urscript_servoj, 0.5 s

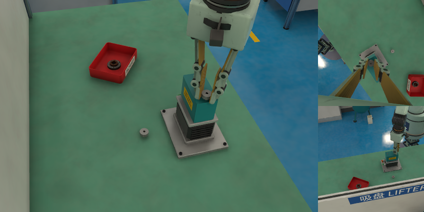R joints -41 31 120 -1 29 96, 515 422 200, 0 0 -100, 81 59 0, 24. Torso joints 166. Base. Camera 102 818 732, 58 -36 -73, -50 -87 3
servoj([-0.7187, 0.5440, 2.0898, -0.0099, 0.5077, 1.6711])
rq_move(220)
set_torso([0.166])
set_base([0.000, 0.000, 0.0000])

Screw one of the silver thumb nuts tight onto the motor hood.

servoj([-0.7148, 0.5439, 2.0905, 0.0086, 0.5059, 2.4566])
rq_move(228)
set_base([0.000, 0.000, -0.0001])
